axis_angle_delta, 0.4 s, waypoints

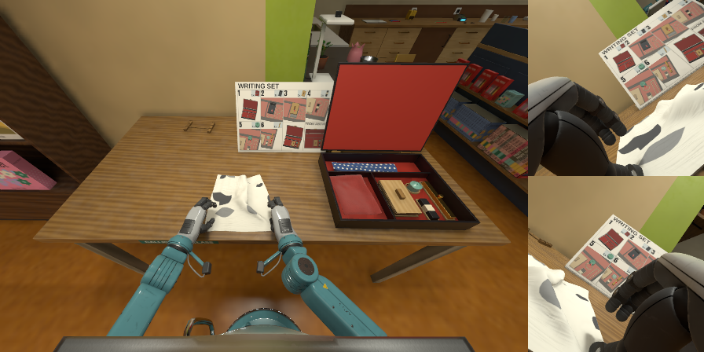R 447 -26 830, 64 20 -74, 75 3 66, 35, tips 15 22 124, 21 71 125, 4 72 125. L 446 177 829, 64 -21 -74, -75 4 -66, 34, tips 15 -22 124, 21 -72 126, 4 -72 125. Base. Head 0 49. Camera 145 0 1363, 66 0 -75, 0 -100 0

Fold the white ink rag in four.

right position: -3.1 -0.6 -0.2; rotation: -0.04 0.27 -0.96 1.6; gripper: 4.4; thumb: -0.2 -0.9 0.0; index: 0.0 0.0 0.0; middle: 0.0 0.0 0.0
left position: -2.8 -0.3 -0.2; rotation: -0.02 0.13 0.99 1.2; gripper: 4.1; thumb: 0.0 0.6 0.1; index: 0.0 0.0 0.0; middle: 0.0 0.0 0.0
base: 0.0 0.0 0.0
